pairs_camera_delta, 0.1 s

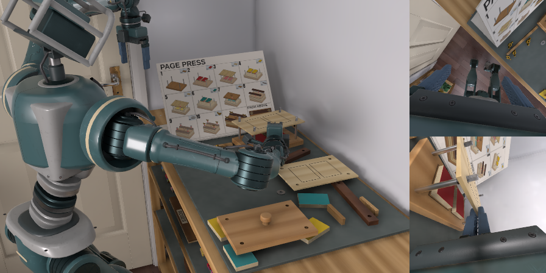R 236 -25 1456, 18 -40 90, -5 -91 -40, 4. L -235 -250 1479, 4 90 43, 72 27 -63, 110. Base. Camera 708, -4 -90 -43

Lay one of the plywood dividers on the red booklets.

R: position x=+0 y=+5 z=+3 rotation rx=-0.5 ry=+0.2 rz=-0.4 grip=-4 | L: position x=+0 y=+0 z=+0 | base forward=+0 left=+0 turn_left=+0.0
